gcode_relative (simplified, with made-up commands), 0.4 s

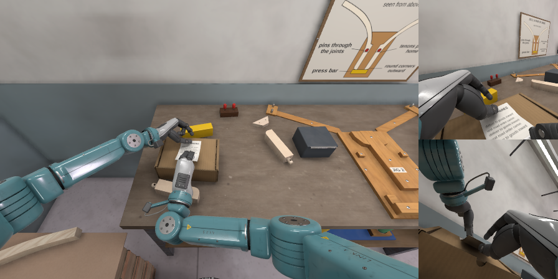R 498 75 890, 86 -4 -50, 48 -23 85, 5, tips 15 32 124, 16 61 125, 7 44 74. L 606 75 879, 10 -71 -70, -94 16 -29, 6, tips 15 -31 124, 16 -62 125, 6 -43 74. Base. Head 0 48. Camera 139 0 1383, 67 0 -74, 0 -100 0

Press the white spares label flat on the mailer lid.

T1 G91 G1 X-2.2 Y0.2 Z-0.1
T2 G91 G1 X0.0 Y0.0 Z0.0 A0.0 B0.0 C0.0 S11.2
